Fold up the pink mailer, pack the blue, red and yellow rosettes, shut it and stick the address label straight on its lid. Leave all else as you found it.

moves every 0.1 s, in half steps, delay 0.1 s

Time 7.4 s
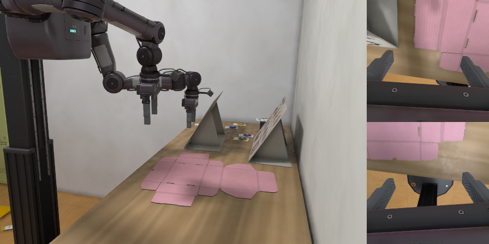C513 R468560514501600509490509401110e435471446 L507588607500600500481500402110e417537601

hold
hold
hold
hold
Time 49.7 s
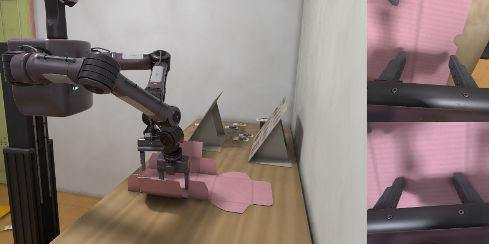C513 R490625516505596526598500480081e441517455 L466620541505600494401505514070e469514609

hold
hold
hold
hold
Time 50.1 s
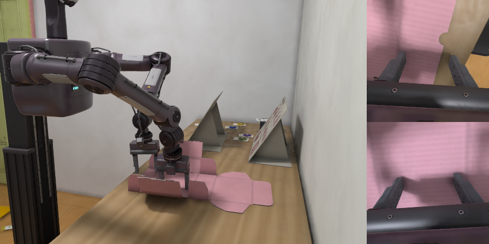C513 R490625516505596526598500480081e441517455 L461622542507600498401507513070e470516605

hold
hold
L500502500
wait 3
L503512502
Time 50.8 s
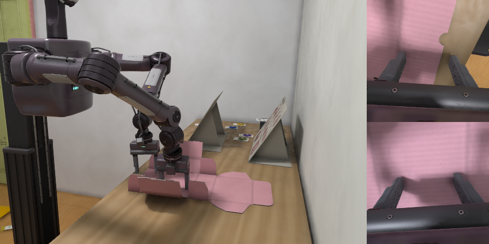C513 R490625516505596526598500480081e441517455 L461623542507600498401507513070e470516605

L508520503
L509518501
R492524501 L511510498
L515504496
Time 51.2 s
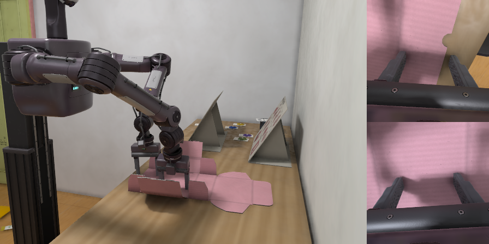C513 R490625516505596526598500480081e441517455 L462626542507600498401507513070e470518605

R489526502 L521504495
L521504495500500497500
L517504497
hold
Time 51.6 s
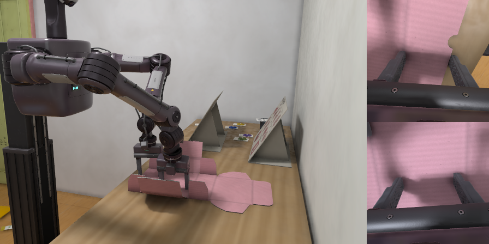C513 R490625516506596526598500480081e441517455 L464626542505600499401505514071e470518605

L514502498
hold
hold
L514500498491498496500
L514500498482498497500
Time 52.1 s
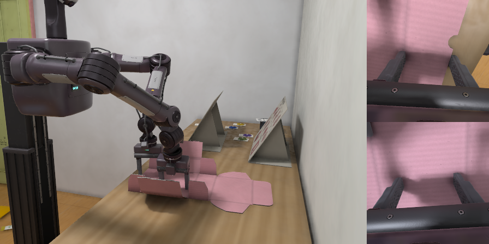C513 R490625516506596526598500480081e441517455 L464626542504600499401504514071e470518605

L514498498474498499500
L514496498468498500500
L517496497467498499500
L515494496470500498500e476506569
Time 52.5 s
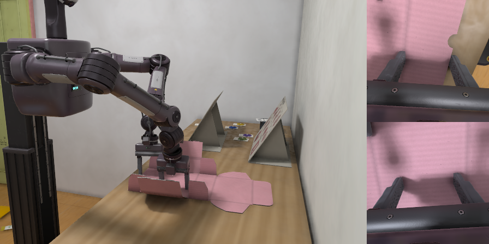C513 R490625516506596526598500480081e441517455 L464626542501598482401504514071e467519618

L515492493479510492500e484498540
L511490491490522486500e495492514
L510490490494528484500e499490504
L508490489495528482500e500492503
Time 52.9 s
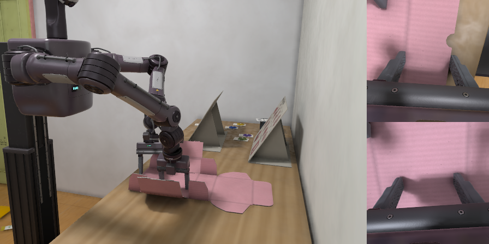C513 R490625516506596526598500479081e441517454 L465625541501595468403509522071e464519627

L510486492494520481500e497490508
L512480494493512478500
L515474496493500475500
L517474497492492477500
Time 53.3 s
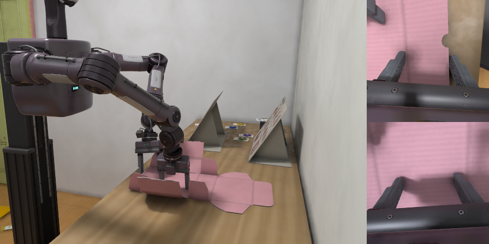C513 R490625516506596526598500479082e441517455 L464622540507593464410521537071e464518628

L517480497493494483500
hold
hold
hold
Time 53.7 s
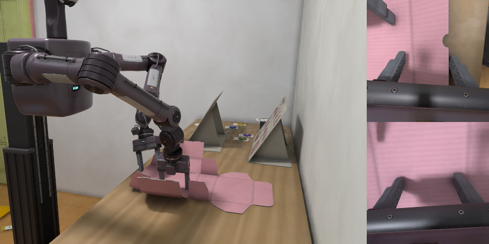C513 R490625516506596526598500479082e441517455 L465619540517590461411531534071e462517632

L527480497502490497500
L539464496507484497500
L550458491512482504500
L557466488515480513500
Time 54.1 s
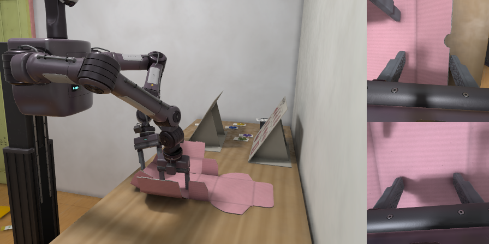C513 R491625516506596526598500479081e441517455 L468616540518592465409529530072e463515630

L558478487515484520500
L555492487512492525500e516484453
L547514489507496525500
L536536491505500521500
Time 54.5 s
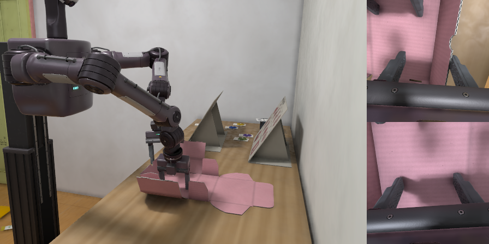C513 R491625516506596526598500479081e441517455 L478611538506597476403511523070e466511620

L523554494504502512500
R487524501 L515560496502500504500
L506550499
R490524500 L504536501500500500500
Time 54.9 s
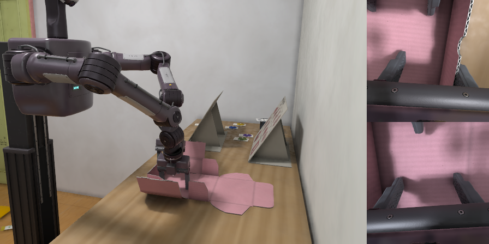C513 R491625516506596526598500479081e441516455 L484621537495598480403500523070e469516613

L503530500
R490522500 L503528500
L503528500
R490522500499498502500
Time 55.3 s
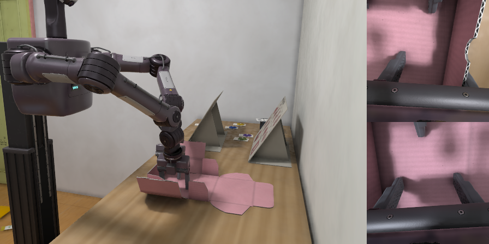C513 R491625516506596526598500480081e441517455 L484625537496598479403501523070e469519612

hold
hold
R504490488493504503500
R517458473488508504500
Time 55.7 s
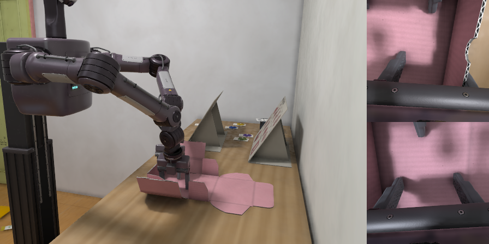C513 R490625515505597525598500479082e441517455 L484626537497598479403502523070e469519612

R535434464484508501500
R538434456482506505500
R541444448482502505500
R542458444482500505500e509466533
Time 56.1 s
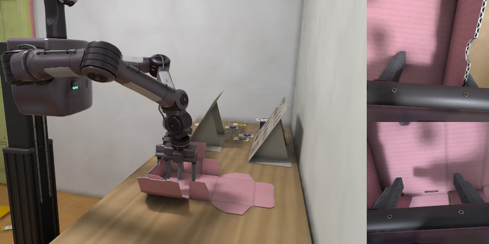C513 R497612507503599513597500474082e442509458 L484626537497598479403502523070e469519612

R543478442484500506500e511482540
R545498446485500504500e514508539 Le502510487
R542524454e514536529
R534544465494500501500e514548529
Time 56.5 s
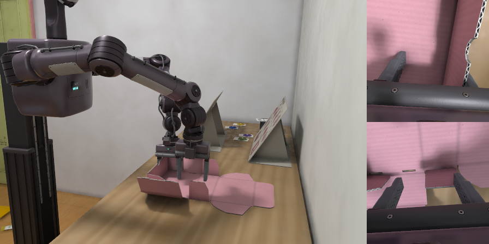C513 R507609495500600501597500475082e444506465 L484626537497598479403503523070e469519612

R519534479e508538520
Re503514507
hold
hold
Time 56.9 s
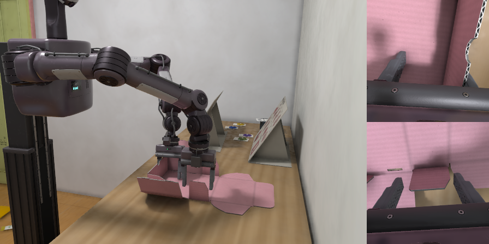C513 R510614492500600500597500475082e446513469 L484626537498598479403503523070e469519612

R501502498
hold
R504504498
R505506496
R504506498
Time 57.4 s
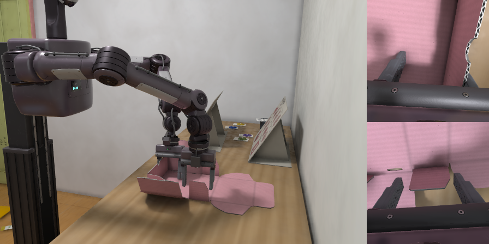C513 R510614492500600500597500474082e446513469 L484626537498598479403503523070e469519612

hold
hold
R501504498
R503512500
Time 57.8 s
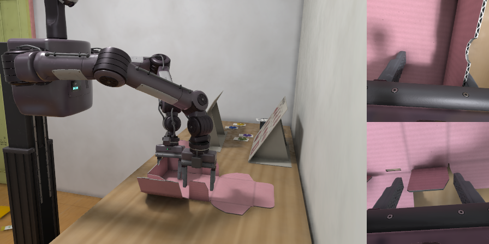C513 R511615491500600500597500474082e446514470 L484626537498598479403503523070e469519612

R502520501
R492518504
R483508503
R481496503
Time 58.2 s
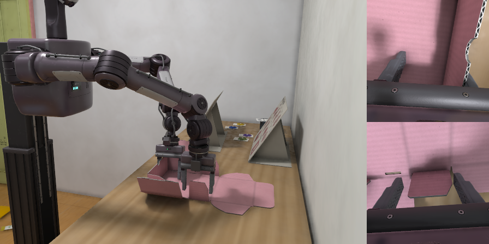C513 R510618492500600500597500475082e446515470 L484626537498598479403503523070e469519612

R478488504
R472482505
R465478508
R458478512
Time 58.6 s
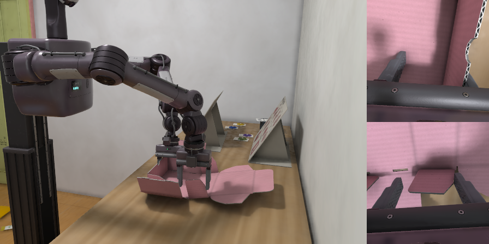C513 R506614493502600499597498474084e445512465 L484626537498598479403503523070e469518612

R449480513
R442484513503500509500
R438492515504500512500
R438500515504500515500
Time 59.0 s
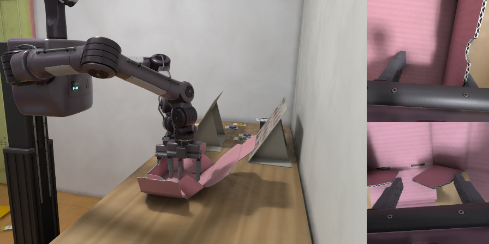C513 R498608495502600500597498474083e442507458 L484626537498598479403503523070e469519612

R441506515503498517500e496496492
R450514512502498514500
R462520510
R477524506500500500500
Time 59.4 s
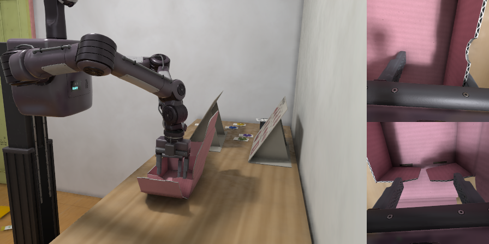C513 R487607498496600501597504474082e440505455 L484626537498598479403503523070e469519612

R488528504499500492500
R494526501
hold
hold
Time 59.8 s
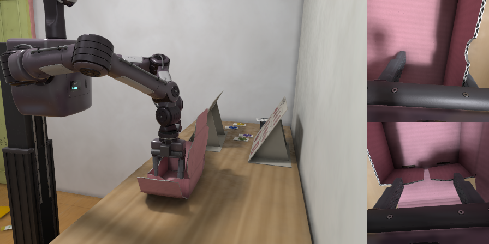C513 R485608499501600500597499474082e439506452 L484626537498598479403503523070e469519612

L496506502
L493482503
L493438510503494507500
L497398518502484504500e492442533
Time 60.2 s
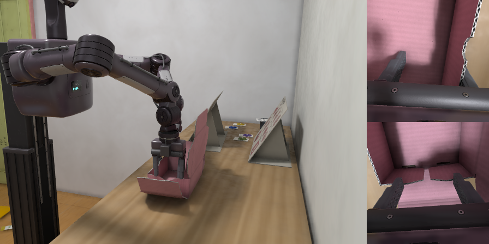C513 R485608499501600500597499474081e439505452 L484623537496598480403500523070e469518612

L506394533504466508500
L515406545506448512500
L523422558503438517500
L528434568499434519500
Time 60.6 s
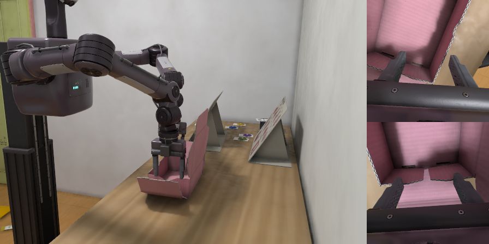C513 R485608499501600500597498474082e439505452 L486601545496598481400494493070e466507622

L534448577497432518500
L538460582496434517500e463494564
L542470587499434516500
L544482591500436517500
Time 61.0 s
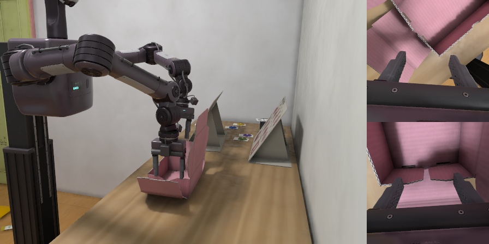C513 R485608499501600499597498474082e439505452 L493590563494597476418481445070e458505637

L550494596501438516500
L553504603504440515500
L555510604506442516500e489504516
L552510597505446513500e495502507
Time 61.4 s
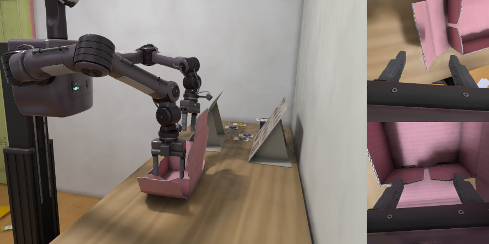C513 R485608499501600499597499474082e439505452 L504589585494596474455474414070e452507646

L531506561504466508500e499504502
L509504518e502502497
L501500498
L501498496500500500500
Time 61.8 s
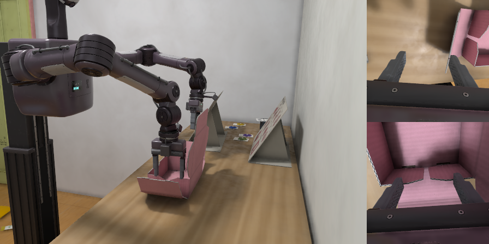C513 R485608499501600499597499474082e439505452 L510590596494597475476474407070e451508648

hold
R494522498 L500508497500500500475
L500544493
L501582488
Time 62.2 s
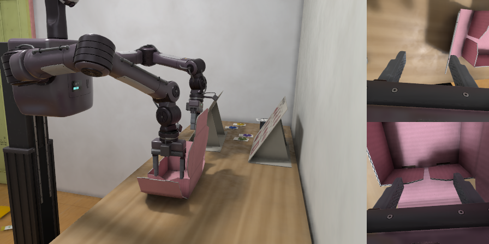C513 R485608499501600500597499474082e439505452 L510592595494597475476474407070e451508647

L500592478497502500500
L500580466492500501500
L495558448483500503500
L491536433477500506500e510526482
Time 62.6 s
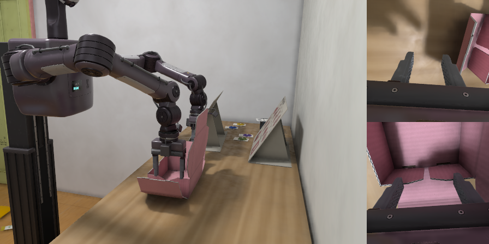C513 R485608499501600500597499474082e439505452 L510610590492595471476469408045e454516644

L485510424479500505500e513514485
L483486420487498501500
L482468417487496494500
L487460418484492489500
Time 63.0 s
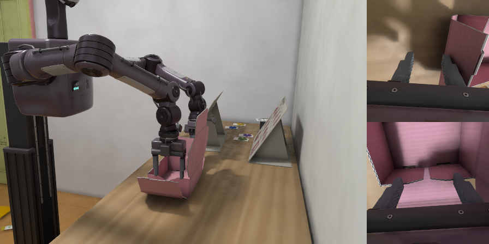C513 R485608499501600500597499474082e439505452 L507611573491590458477457413045e456519642

L490466430483490486500
L496476443487490484500
L498492454491490482500
L495506462495488479500
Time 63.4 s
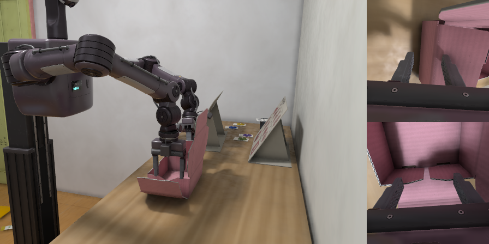C513 R485608499501600500597499474082e439505452 L505604559504586448478450416045e453521646

L492518473502488477500e492508509
L492524477509490477500
L491524474514492480500
L492524470517496485500
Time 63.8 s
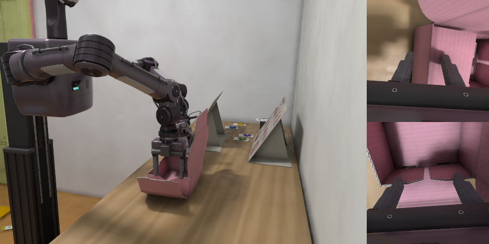C513 R485608499501600500597499474082e439505452 L504608554524584452477456413045e451523647

L493528471522498486500
L498530482527498485500
L501532491530498485500
L506534499531498483500
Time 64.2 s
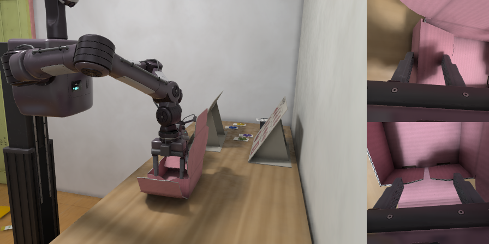C513 R485608499501600500597499474082e439505452 L503613549534588467475474407045e457525640

L504536501531498483500e532506440
L502534504532498486500e530508436
L502520504521500490500e519502455
L500508503e505502482
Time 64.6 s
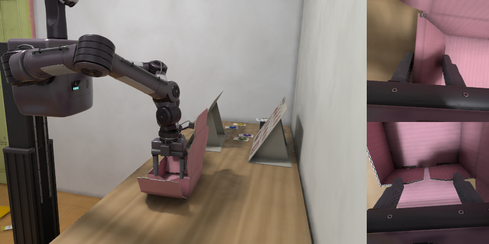C513 R485608499501600500597499474082e439505452 L504619548545588486475498403045e463526628

hold
hold
L503502507502500501460
L504502512500500500460
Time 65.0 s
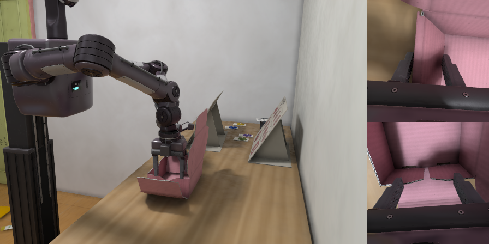C513 R485608499501600500597499474082e439505452 L504620549546588487474499403045e464526626

L505504518500500500460
L505504518
L503502509500500500461
hold
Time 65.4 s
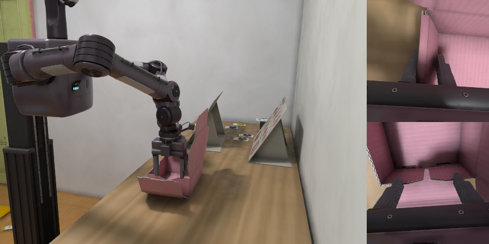C513 R486608500501600501597499474082e439505452 L505620551545588486474498403025e463527628

hold
L500504503506500499500
hold
hold
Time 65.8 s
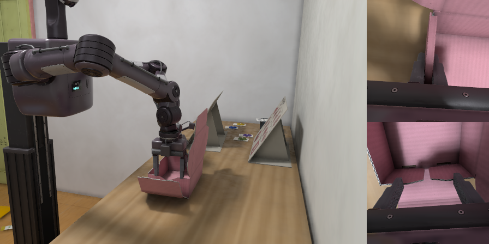C513 R485608500501600500597499475081e439505452 L505620553546588488475500403009e463526629

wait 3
L500512497500500500508
L500520497
L500528497
L500536497
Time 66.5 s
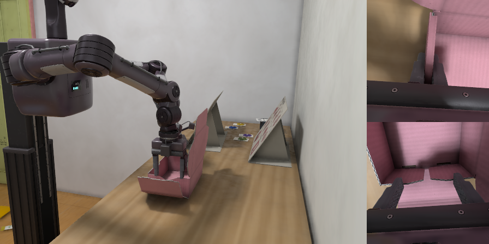C513 R485608500501600500597499474082e439505452 L505620553546588488475500403008e463526628

L500540497
L500534497499500502508
L500532497
L500534497
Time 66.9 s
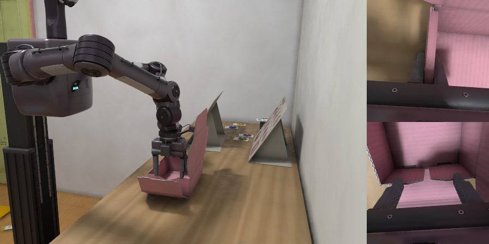C513 R485608500501600500597499474081e439505452 L505623553545588488474500403010e463528628

hold
hold
L501532496
hold
